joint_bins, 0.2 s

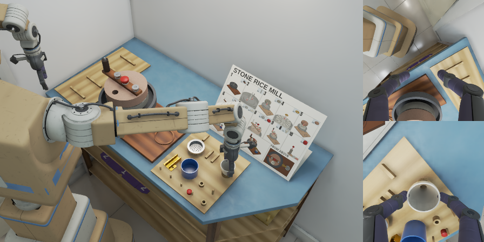R joints 77 68 -124 50 -48 23 -114, 280 -670 67, 0 0 -100, -96 -28 0, 51, tips 0 -34 146, 0 33 146. L joints 108 3 -111 85 -71 20 20, 405 89 254, 0 0 -100, 88 48 0, 50, tips 0 34 146, 0 -33 147. Torso joints 592. Base. Camera -493 -644 1229, 63 13 -77, 20 -98 0

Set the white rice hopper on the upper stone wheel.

145 136 128 141 114 119 123 73 128 128 128 128 128 129 128 128 128 128 128 128 128 102 128 128 128 128 128 128 128 128 128 128
